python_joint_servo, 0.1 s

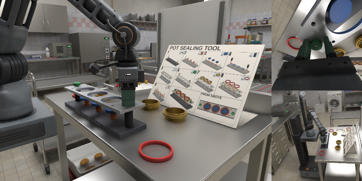R joints 48 20 110 0 50 167, 343 -313 107, 0 0 -100, 57 82 0, 39. Torso joints 519. Base. Camera 23 -754 273, 60 76 -24, 78 -62 -1
arm.servo_j([0.836, 0.353, 1.919, -0.001, 0.874, 2.915])
arm.gripper.move(0.039)
torso.move(0.519)
base.move(0.000, 0.000, 0.000)

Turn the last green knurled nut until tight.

arm.servo_j([0.835, 0.353, 1.919, -0.003, 0.873, 2.590])
base.move(0.000, 0.000, -0.001)
